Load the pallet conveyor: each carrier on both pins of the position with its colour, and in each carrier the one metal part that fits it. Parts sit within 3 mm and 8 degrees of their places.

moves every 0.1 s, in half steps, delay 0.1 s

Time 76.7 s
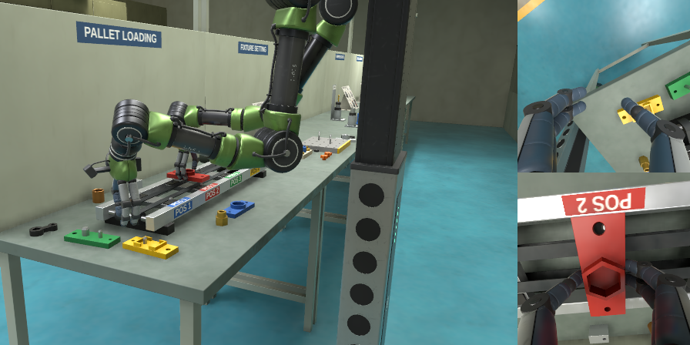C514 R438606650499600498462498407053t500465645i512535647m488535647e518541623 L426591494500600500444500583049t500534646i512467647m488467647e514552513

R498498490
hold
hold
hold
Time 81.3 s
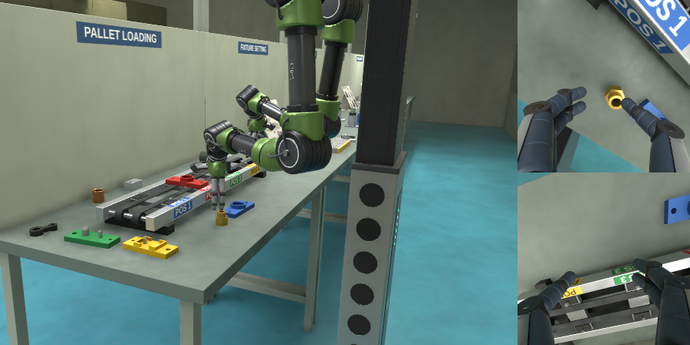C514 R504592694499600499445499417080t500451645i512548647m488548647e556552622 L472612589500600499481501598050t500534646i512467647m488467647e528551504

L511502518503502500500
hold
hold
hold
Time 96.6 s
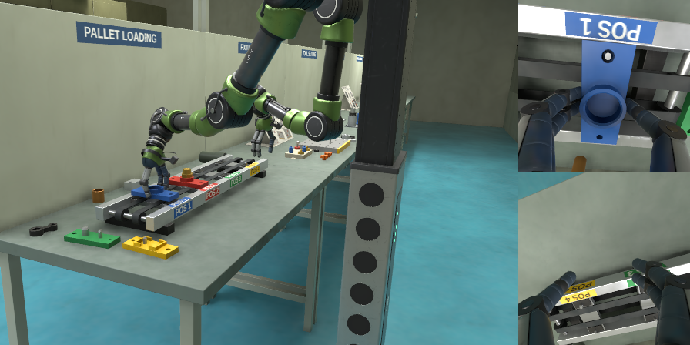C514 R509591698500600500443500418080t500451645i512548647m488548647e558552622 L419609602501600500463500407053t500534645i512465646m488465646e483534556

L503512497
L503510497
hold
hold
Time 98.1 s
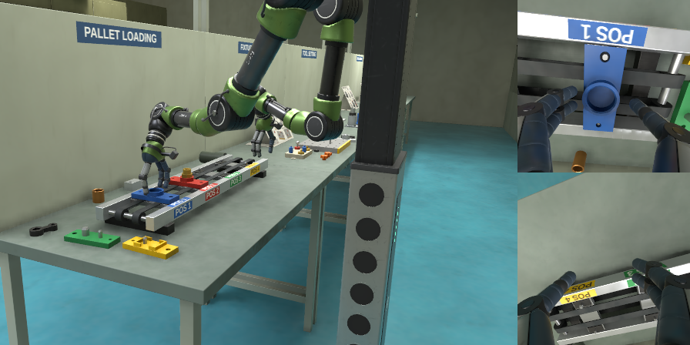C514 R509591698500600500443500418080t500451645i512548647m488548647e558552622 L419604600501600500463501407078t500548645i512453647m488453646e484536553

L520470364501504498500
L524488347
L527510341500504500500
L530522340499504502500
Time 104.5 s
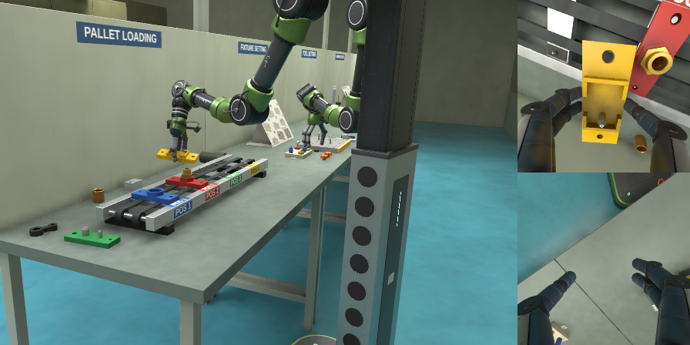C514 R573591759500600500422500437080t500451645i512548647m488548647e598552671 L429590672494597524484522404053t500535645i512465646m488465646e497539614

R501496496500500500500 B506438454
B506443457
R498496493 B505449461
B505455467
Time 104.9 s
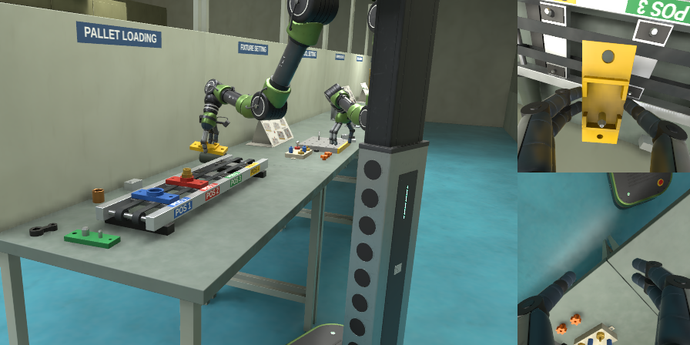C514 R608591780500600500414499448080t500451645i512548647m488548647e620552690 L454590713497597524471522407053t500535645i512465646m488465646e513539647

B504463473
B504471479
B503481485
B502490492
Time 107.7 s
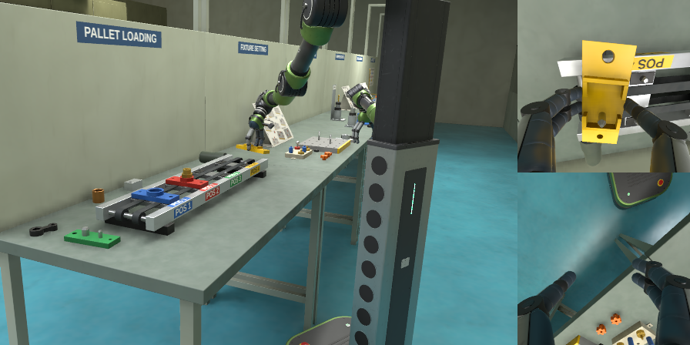C514 R634591792500600500410500457080t500451645i512548647m488548647e638552701 L494600755488599492452488413053t500535645i512465646m488465646e533522695

L405526420517484483500
L436518439516490487500
L466510466
hold
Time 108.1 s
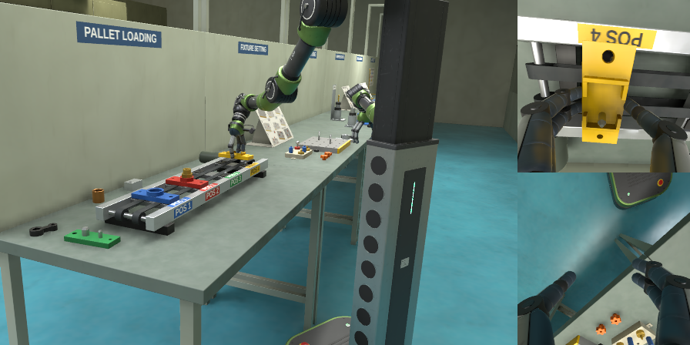C514 R633591792500600500410500457080t500451645i512548647m488548647e638552701 L478605743498600498461498408053t500535645i512465646m488465646e524528684

hold
hold
L500496497
hold
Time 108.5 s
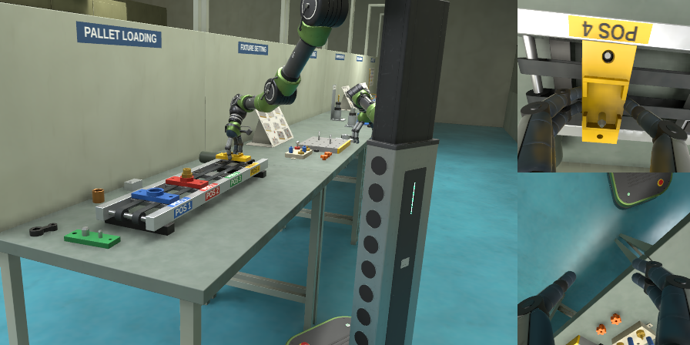C514 R634591792500600500410500457080t500451645i512548647m488548647e638552702 L475606741500600501462501408053t500535645i512465646m488465646e523529682

hold
L501500496
L504504495
L504508495
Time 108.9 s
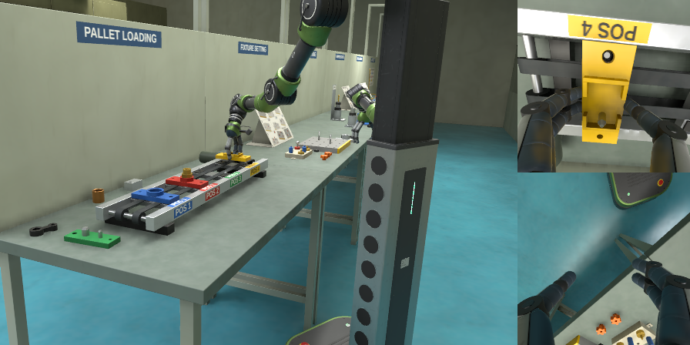C514 R634591792500600500410500457080t500451645i512548647m488548647e638552701 L475606740500600501462501408053t500535645i512465646m488465646e523529682

L503508497
L500510497
L500510497
L500510497
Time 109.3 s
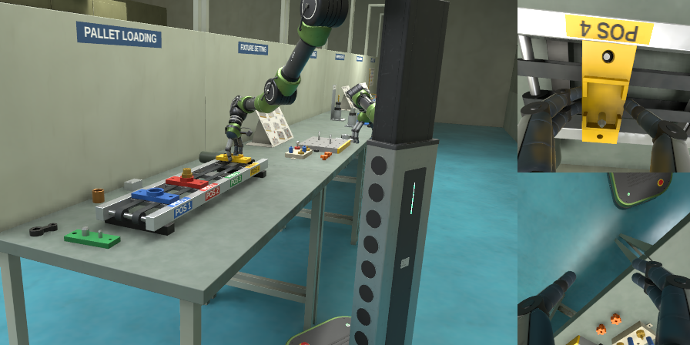C514 R634591792500600500410500457080t500451645i512548647m488548647e638552701 L476608740500600501462501408053t500535645i512465646m488465646e523529682

L503510497
L503510497
L501512496
L500508497
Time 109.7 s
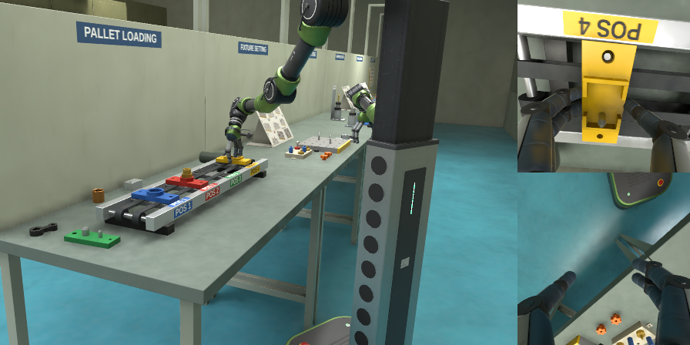C514 R634591792500600500410500457080t500451645i512548647m488548647e638552701 L476610740500600501462501408053t500535645i512465646m488465646e522528683

hold
hold
hold
R498478499 Lt500487497i500511498m500511498
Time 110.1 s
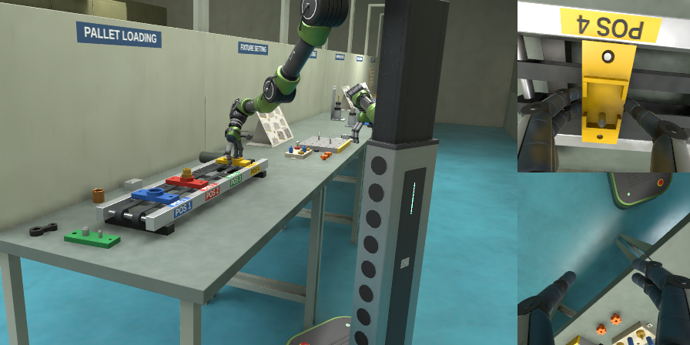C514 R634591792500600500410500457080t500451645i512548647m488548647e638552701 L476611740500600501462501408053t500535645i512465646m488465646e522528684

R498454499 L501496496t500495500i500504500m500504500
R496414499 L501492496t500501500i500499500m500499500
R494390498 L501486496t500502500i500498500m500498500
R493390499 L501472496t500503500i500497500m500497500
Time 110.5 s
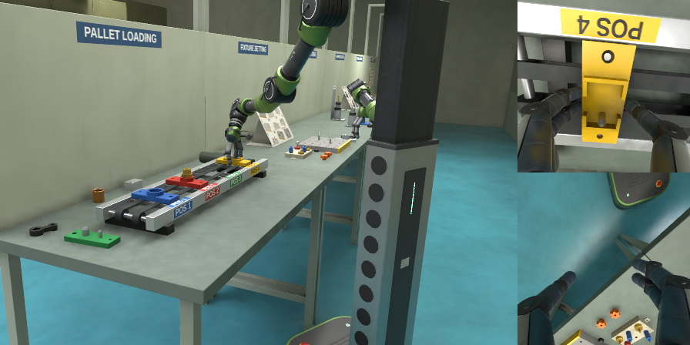C514 R633585792500600500410500457080t500451645i512548647m488548647e638552703 L476611740500600501462501408055t500536645i512464647m488464647e522528683

R494412498 L501460496t500504500i500496500m500496500
R497448497 L504454495502500501500t500512500i500489500m500489500
R500474497 L507456492505502504500t500515501i500486500m500486500
L517452483510508506500i500489500m500489500
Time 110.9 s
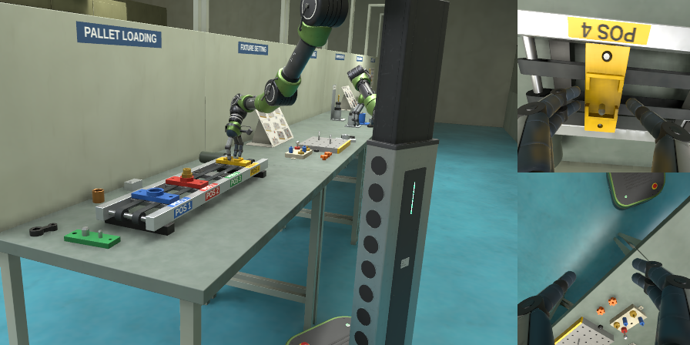C514 R632569792500600500410500457080t500451645i512548647m488548647e636551709 L476604740500600502462501408070t500544645i512456647m488456647e523530681

L526446473518512510500
L539436457524518515500
L548428444528520519500
L558416433530522521500
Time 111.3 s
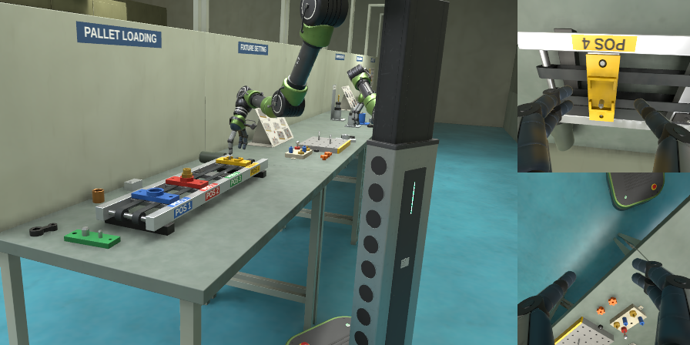C514 R632569792500600500410500457080t500451645i512548647m488548647e636551709 L480595736494599512455508411087t500553646i512448647m488448647e530539670

L561404426531522522500
L563396425533520520500
L558396426531518519500
L548412438525516517500
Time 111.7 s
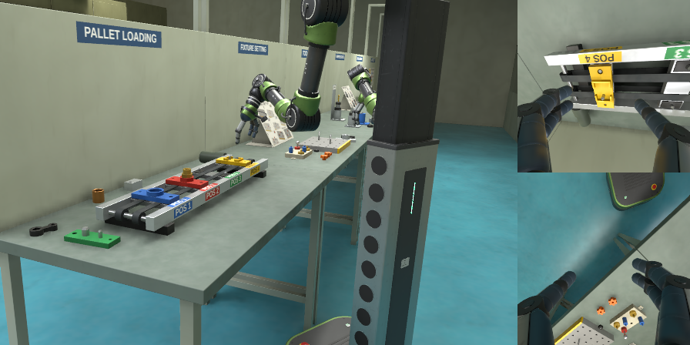C514 R632569792500600500410500457080t500451645i512548647m488548647e636551709 L490579725484594531443518420088t500553646i512448647m488448647e542549649

L534434455518512513500
L519462474
hold
hold
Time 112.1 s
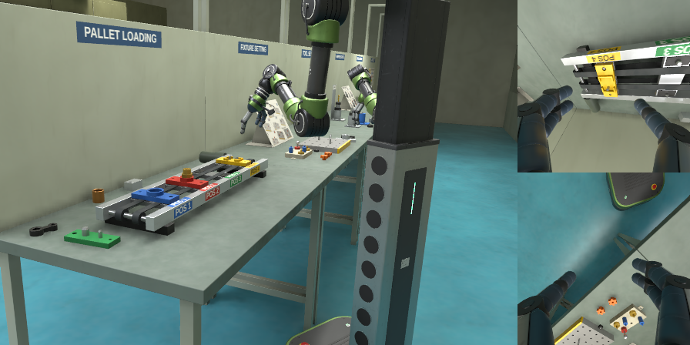C514 R632569792500600500410500457080t500451645i512548647m488548647e636551710 L495569718480589542437521425088t500553646i512448647m488448647e549552636

hold
hold
hold
L501498496
hold
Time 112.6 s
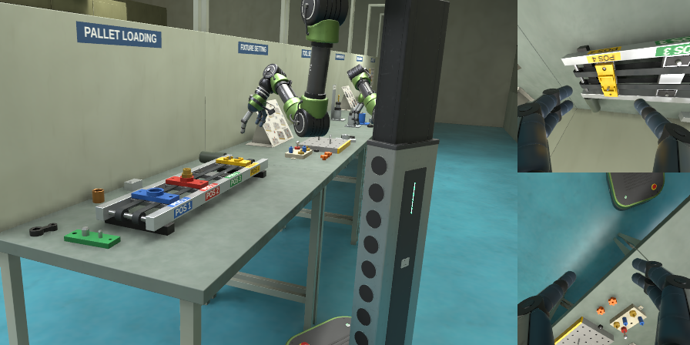C514 R632569792500600500410500457080t500451645i512548647m488548647e636551709 L495569718481589542437521425088t500553646i512448647m488448647e549552636

L501498496
R503498497
hold
hold
R500498497
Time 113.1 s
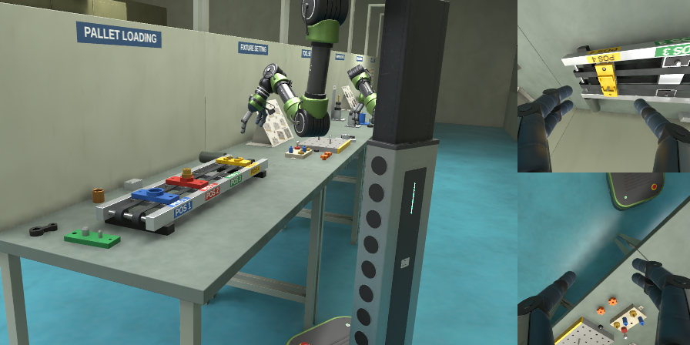C514 R633569792500600500410500457080t500451645i512548647m488548647e636551709 L495569718481589542437521425088t500553646i512448647m488448647e549552636

hold
hold
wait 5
B503506504
B509516511
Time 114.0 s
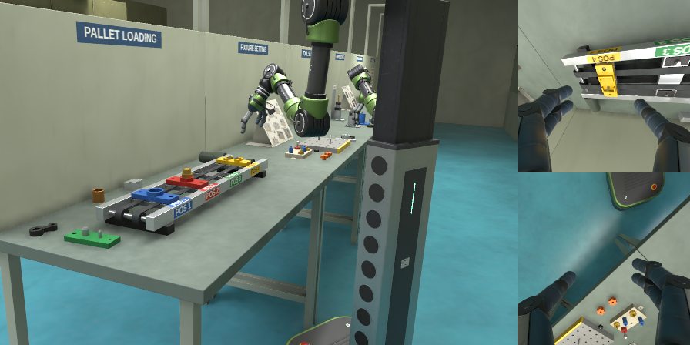C514 R632569792500600500410500457080t500451645i512548647m488548647e636551709 L495569718481589542437521425088t500553646i512448647m488448647e549552636

B516529520
L488504495501500498500 B522540528
B526549534
L488504495 B529555538
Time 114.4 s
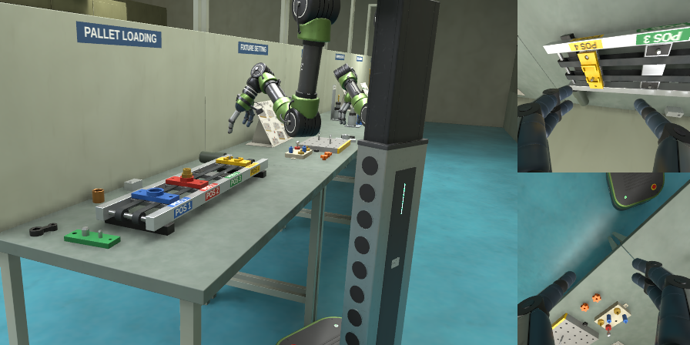C514 R610569791499600500413499451080t500451645i512548647m488548647e621551709 L478568708478589540441521422088t500553646i512448647m488448647e538552631

R498498496501500498500 B530558540
B531559541
B529556539
B526551535
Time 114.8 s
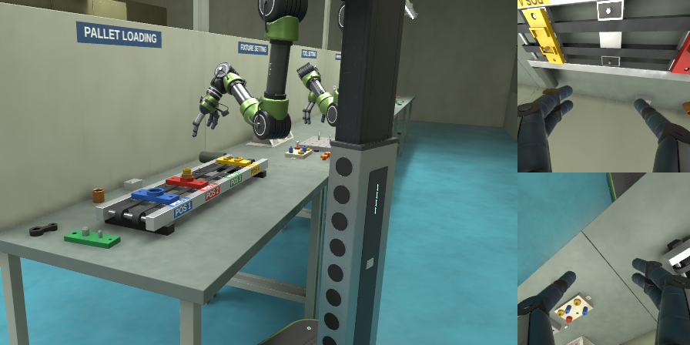C514 R566569785500600500419500441080t500451645i512548647m488548647e589551704 L444569687474589538451522416088t500553646i512448647m488448647e514552618

B522543530
B518533523
B512521515
R509502505 B505509507
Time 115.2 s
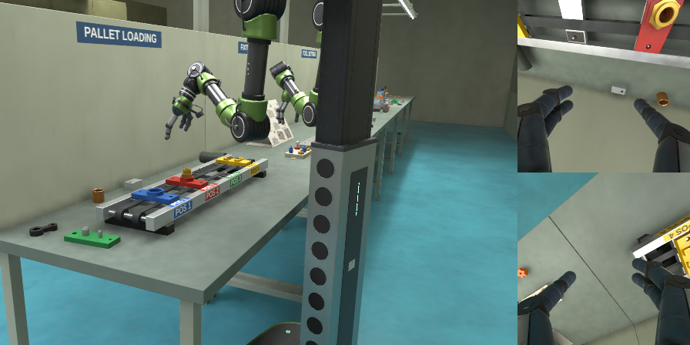C514 R537568776501600501424501435080t500451645i512548647m488548647e564551698 L422569670471589536458522412088t500553646i512448647m488448647e497552606

hold
hold
hold
hold
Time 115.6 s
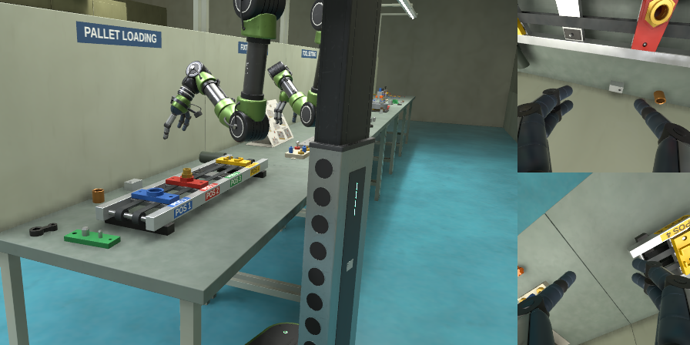C514 R536569777500600500424500435080t500451645i512548647m488548647e560551697 L423568670470589536458521412088t500553646i512448647m488448647e495552604

hold
hold
hold
hold
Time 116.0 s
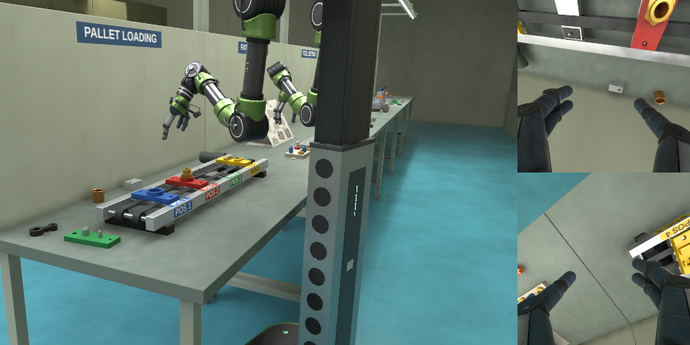C514 R535569777500600500424501435080t500451645i512548647m488548647e560551698 L421569669470589536458522412088t500553646i512448647m488448647e495552604

hold
hold
hold
hold
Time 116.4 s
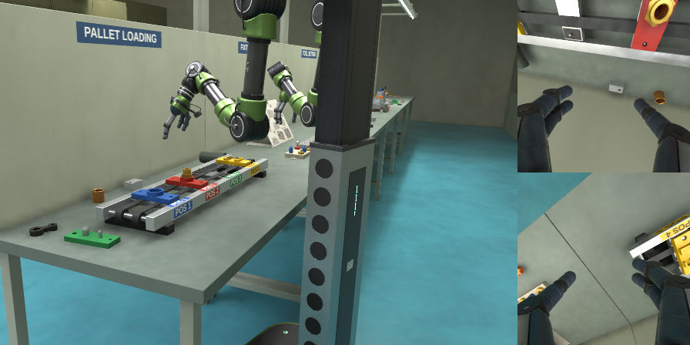C514 R536569777500600500424500435080t500451645i512548647m488548647e560551698 L422568670470589536458521412088t500553646i512448647m488448647e495552604

R500502497 L500504497
R500514497e500516500 L500514497e500516500
R503532497e500534500 L503532497e500534500
R503550497e500550500 L503550497e500550500
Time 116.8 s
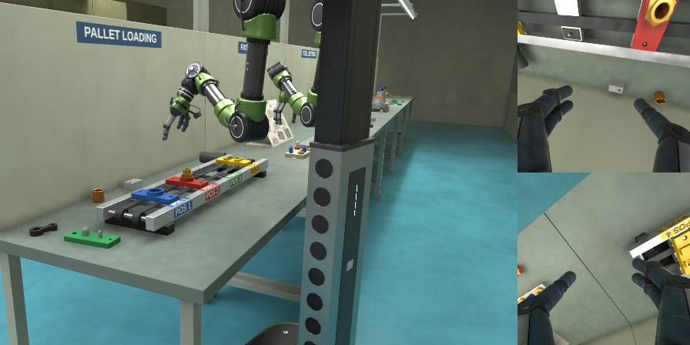C514 R535570777500600501424500435080t500451645i512548647m488548647e560552698 L422570670470589536458522412088t500553646i512448647m488448647e495552604

R501564498e501556498 L501564498e501556498
R501564498e501556498 L501564498e501556498
R500560497e501556498 L501560498e501556498
R500554497e500554500 L501554498e500554500
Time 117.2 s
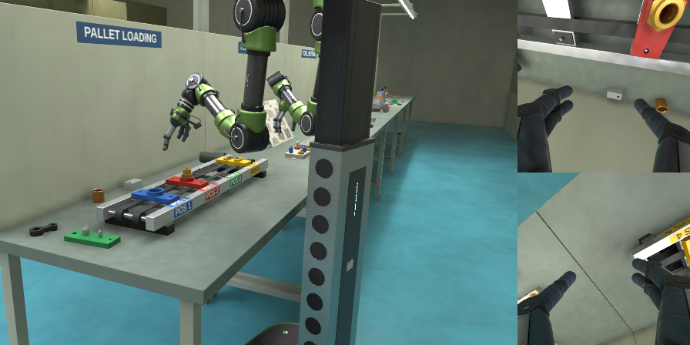C514 R535580777500600500424500435080t500451645i512548647m488548647e561560697 L422580670470589535458521412088t500553646i512448647m488448647e495561604

R501550498e499554502 L501550498e499554502
R501546498e497554503 L501548498e497554503
R501536498e496550507 L501536498e495550506
R501520498
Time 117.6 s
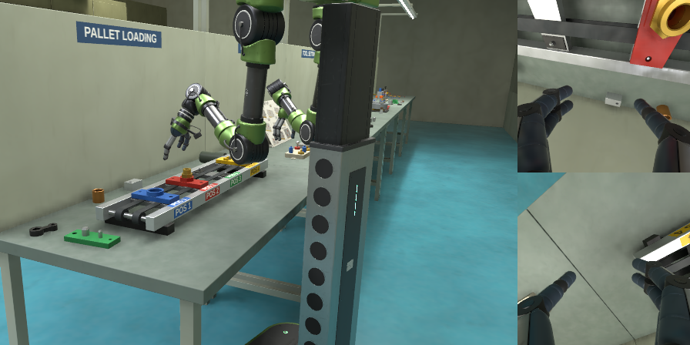C514 R535588777500600500424500435080t500451645i512548647m488548647e561569697 L422588670470589536458521412088t500553646i512448647m488448647e495570604

L500506497
hold
hold
hold
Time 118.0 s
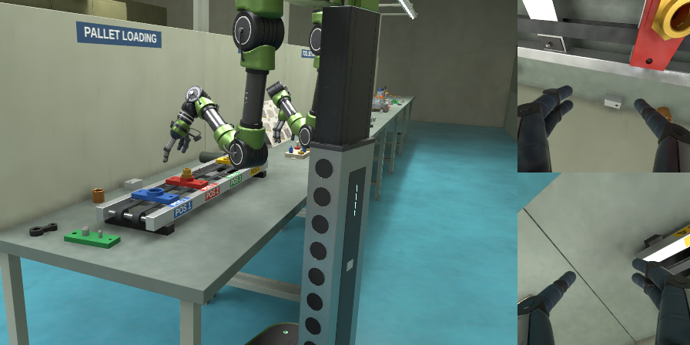C514 R535591777500600500424500435080t500451645i512548647m488548647e560573698 L422591670470589536458521412088t500553646i512448647m488448647e495574604

hold
L500502500
L486510504495500496500
L468520512489500491500
L437538524479500484500
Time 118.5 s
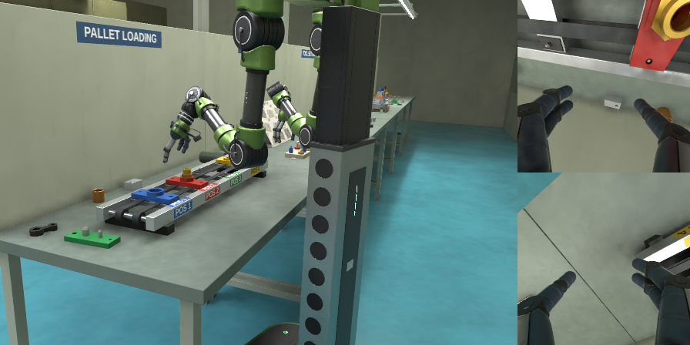C514 R535591777500600500424500435080t500451645i512548647m488548647e560573698 L422591670471589535458521412088t500553646i512448647m488448647e495574605

L410554536473500479500
L390562545469500478500
L380564547470500479500
L379562546473500482500
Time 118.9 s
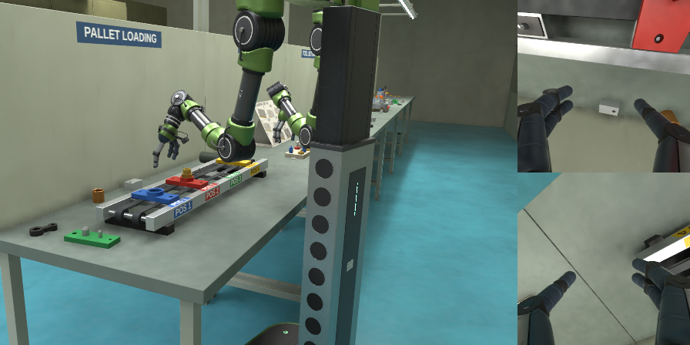C514 R536591777500600501424500435080t500451645i512548647m488548647e560573698 L411598674479595525460515410088t500553646i512448647m488448647e482570618

L381560543478500486500
L389556539482500490500
L399550534487500494500
L420538526490502496500
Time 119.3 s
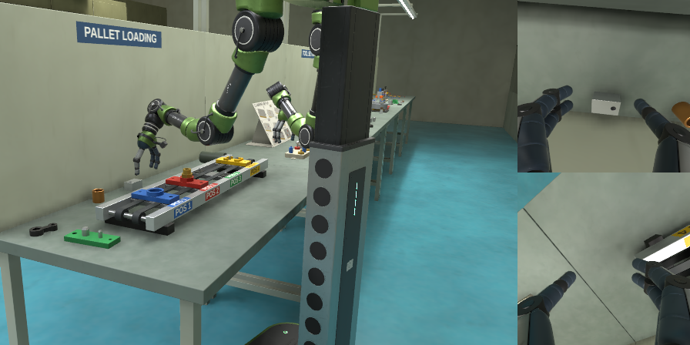C514 R535591777500600500424500435080t500451645i512548647m488548647e560573698 L389610683490599508461504408088t500553646i512448647m488448647e463559634

L443524517
L468512507
hold
hold
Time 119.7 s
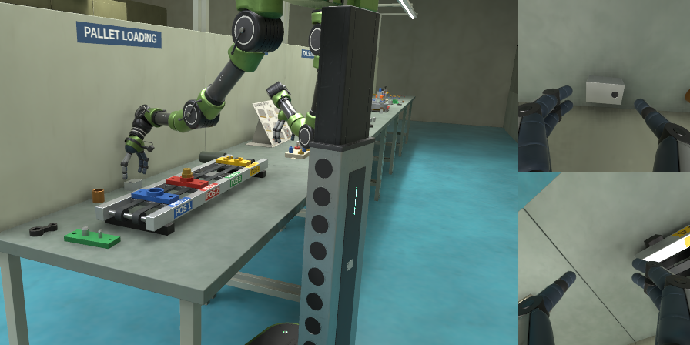C514 R535591777500600500424500435080t500451645i512548647m488548647e560573697 L377616686493600503460500408088t500553646i512448647m488448647e452547642

hold
hold
hold
hold
hold
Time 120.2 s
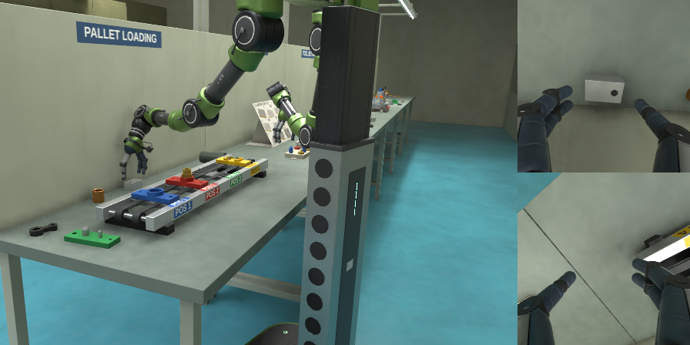C514 R535591777500600500424500435080t500451645i512548647m488548647e560573697 L377616686492600504460500408088t500553646i512448647m488448647e452547642

L500498500
hold
hold
hold
hold
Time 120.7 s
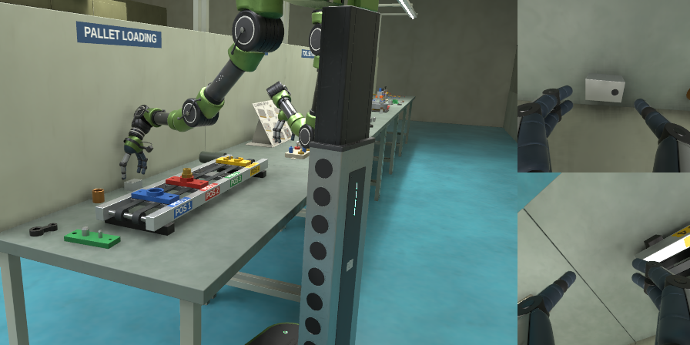C514 R535591777500600500424500435080t500451645i512548647m488548647e560573698 L377616687492600504460500408088t500553646i512448647m488448647e451547643

L503514497t500496500i500504500m500504500
L503528497
L504538495500498500500i500504500m500504500
L504536495t500496500i500505500m500505500
L504530495t500496500
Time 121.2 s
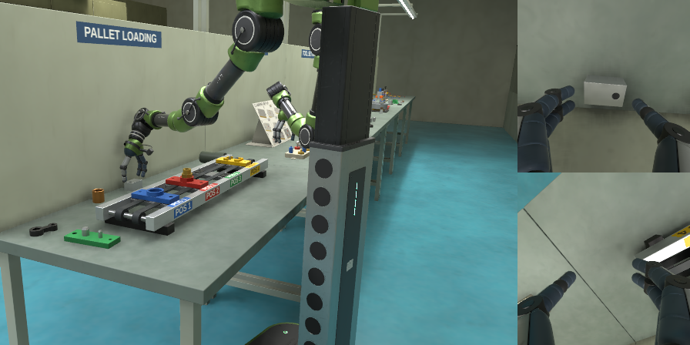C514 R535591777500600500424500435080t500451645i512548647m488548647e560573698 L377620687492600503460500408081t500549646i512451647m488452647e451546643

L503524497i500505500m500505500
L501514498t500496500i500505500m500505500
Lt500496500i500505500m500505500
Lt500496500i500505500m500505500
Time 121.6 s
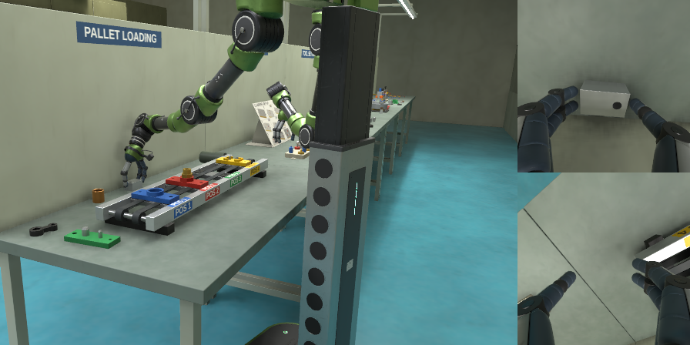C514 R535591777500600500424500435080t500451645i512548647m488548647e560573698 L377624686492600503461500408073t500546646i512456647m488456647e450545644

Lt500496500i500505500m500505500
Lt500496500i500505500m500505500
Lt500495500i500505500m500505500
Lt500499500i500501500m500501500
Lt500493499i500505499m500505499
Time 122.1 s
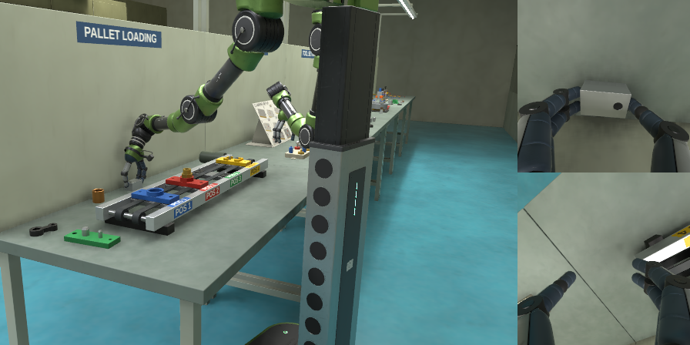C514 R535591777500600500424500435080t500451645i512548647m488548647e560573697 L377625687492600503461500408060t500539646i512463647m488463647e450544644

Lt500486497i500511498m500511498
Lt500481496i500514497m500514497
L501496496m500514498
Lt500482496i500515497m500516497
hold
L503496497
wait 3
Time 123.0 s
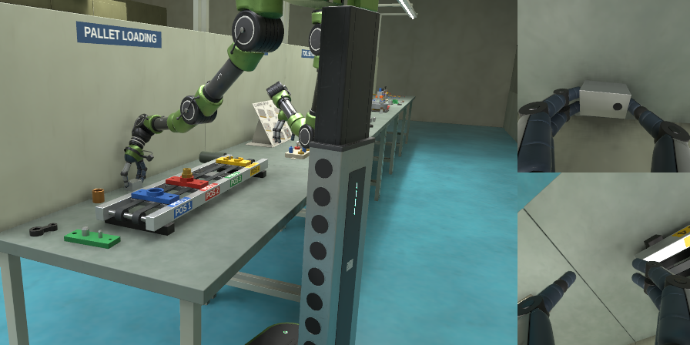C514 R535591777500600500424500435080t500451645i512548647m488548647e560573697 L377625686492600503461500408059t500539645i512463646m488463646e450545644

L501490498
L504482498500502500500
L513474506498506499500
L527468518498512496500
L558458543497526495500
